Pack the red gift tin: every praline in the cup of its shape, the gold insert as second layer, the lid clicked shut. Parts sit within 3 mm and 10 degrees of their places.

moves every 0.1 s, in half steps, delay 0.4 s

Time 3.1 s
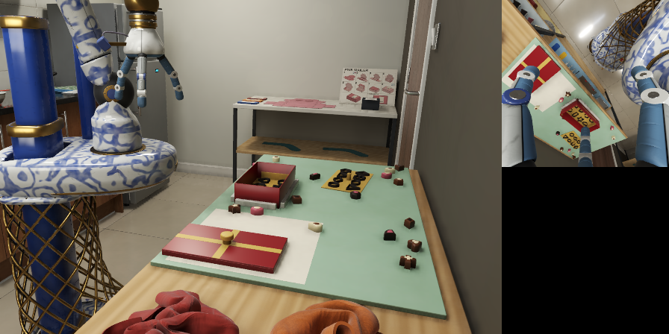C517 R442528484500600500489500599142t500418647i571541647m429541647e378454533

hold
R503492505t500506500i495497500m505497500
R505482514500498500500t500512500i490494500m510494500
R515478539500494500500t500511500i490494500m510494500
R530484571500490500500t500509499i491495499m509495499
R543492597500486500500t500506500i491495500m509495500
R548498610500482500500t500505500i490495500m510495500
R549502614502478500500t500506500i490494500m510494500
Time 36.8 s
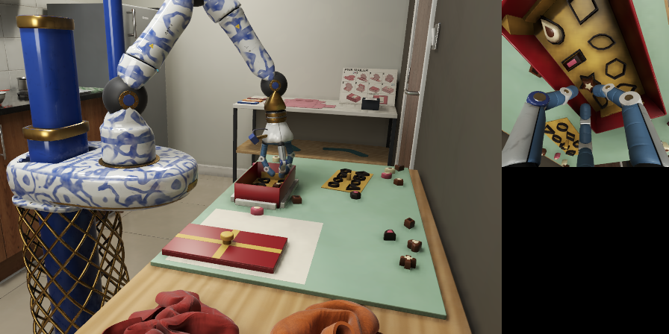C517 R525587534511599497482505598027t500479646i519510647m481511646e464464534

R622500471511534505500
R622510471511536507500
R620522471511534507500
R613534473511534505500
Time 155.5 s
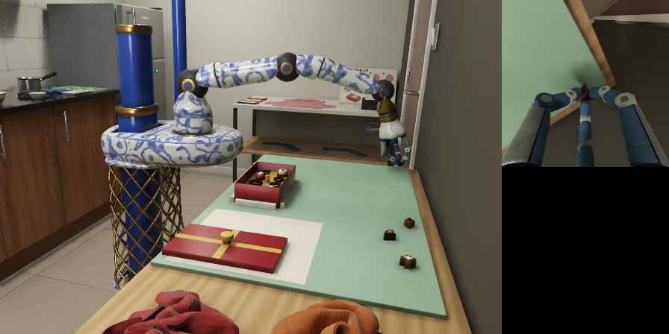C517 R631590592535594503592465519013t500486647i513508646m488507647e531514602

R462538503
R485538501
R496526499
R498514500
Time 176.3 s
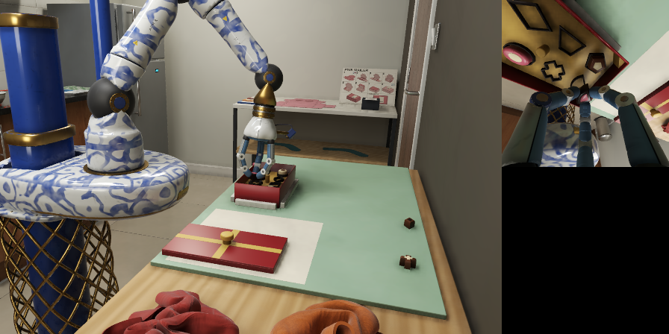C517 R505581512488598487482484403018t500482647i514507647m486508647e455463525

hold
hold
R500500500500504500500e498502508
R500502500500508500500
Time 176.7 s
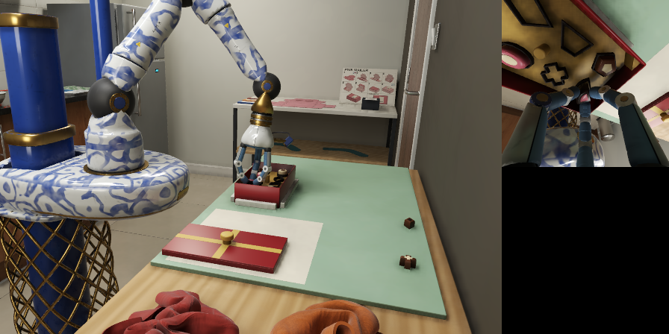C517 R504587513487598487481485403018t500482647i514507647m486508647e458465527

R500504500
R500506498
R498506500
R498506500
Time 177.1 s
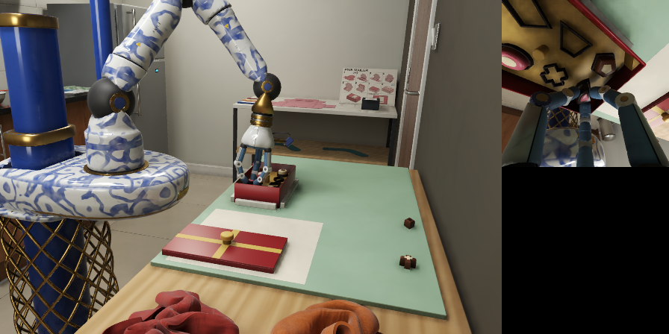C517 R504587513486598488479485403018t500482647i514507647m486508647e458465528

hold
hold
hold
Rt500502499i499499499m501499499
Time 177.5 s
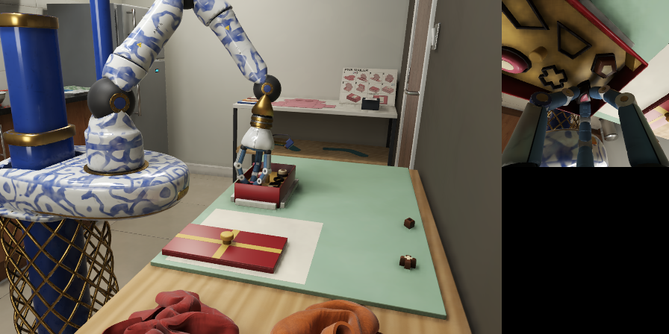C517 R504588513486598488478485404018t500482647i514507647m486508647e459466528

Rt500499500i499500500m500499500
Ri501501500m499501500
Rt500498500i502501500m498501500
Rt500498500i503501500m498502500
Rt500497500i504502500m496502500
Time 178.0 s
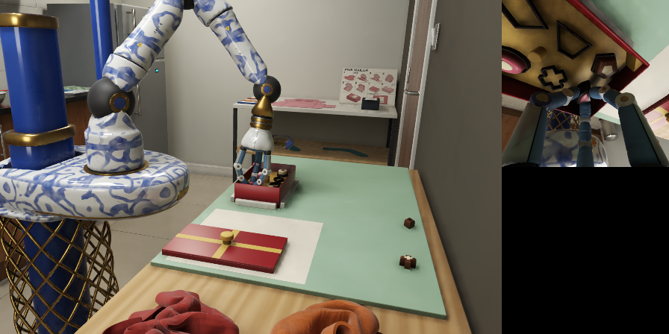C517 R504588513486598488478485404018t500481647i514508647m486508646e459466528

Rt500497500i505503500m495503500
hold
hold
Rm499501500
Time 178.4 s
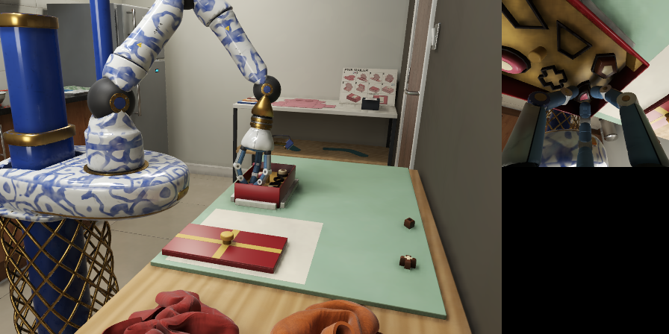C517 R504588513486598488478485404022t500479647i516509647m484509647e459466528

R500492500
R500476500
R501466515500494500500
R503466538502486500500
R504474569504472501500
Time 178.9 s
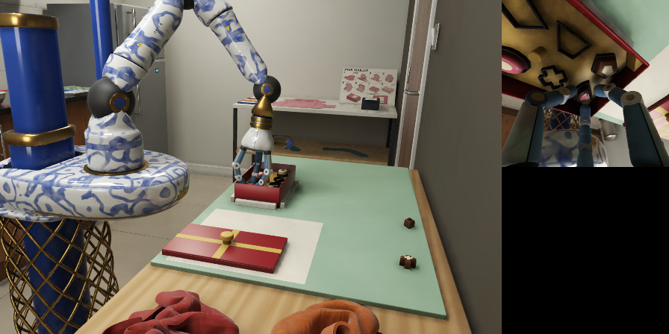C517 R504588513486598488478485404031t500476647i520511647m479512647e459466528

R504484596508456502500
R505492616510442500500
R506498623510434500500
R504500622510430502500
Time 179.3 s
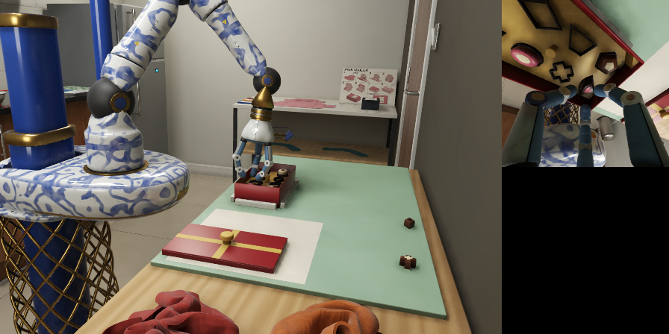C517 R505582517487598488483486403031t500476647i521511647m479512647e455464528

R504502622510430502500
R506504621510428500500
R506506621508428500500
R506508621506428499500
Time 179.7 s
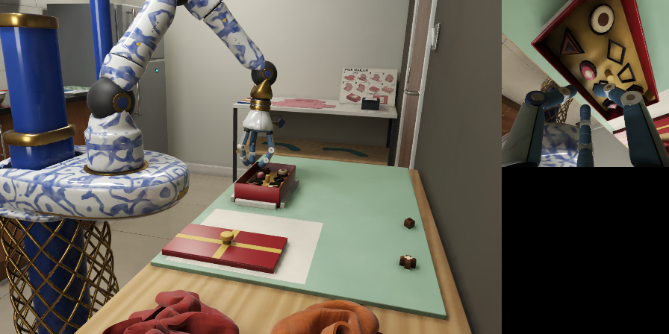C517 R506580540491599489523491403031t500476647i521511647m479512647e452464533

R505514618506430499500
R504522604506438499500
R503534581505450497500
R504538550505466497500
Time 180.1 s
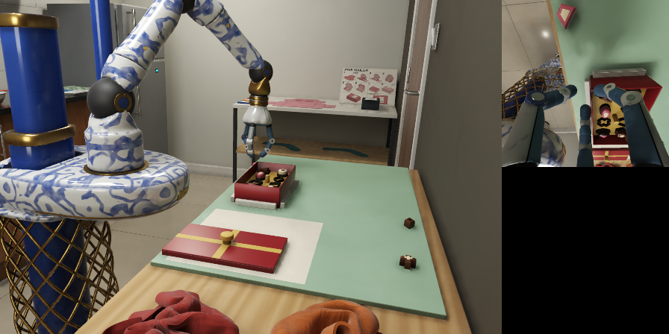C517 R507580567496599490569496428031t500476647i521511647m479512647e454469540

R503532523502482499500
R501522504502492500500
R500510500
R500502498
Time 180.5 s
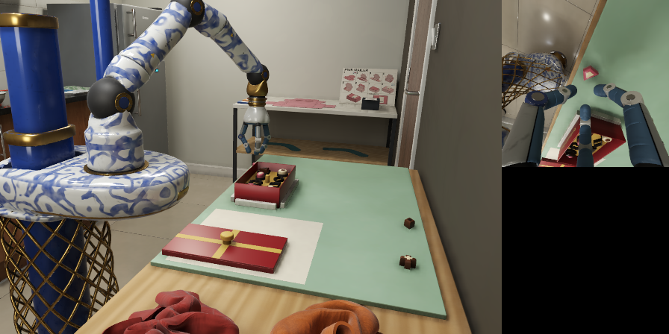C517 R507585589500600492594497466031t500476647i521511647m479512647e457478549

hold
hold
R502504500500504500500
R504512501500506500500
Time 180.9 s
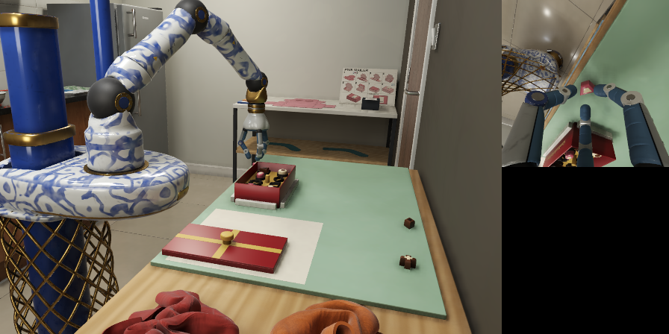C517 R508590592501600493597497475031t500476647i521511647m479512647e459481551

R502520500500506500500
R500524498500504498500
R500522498
R500518500500502500500
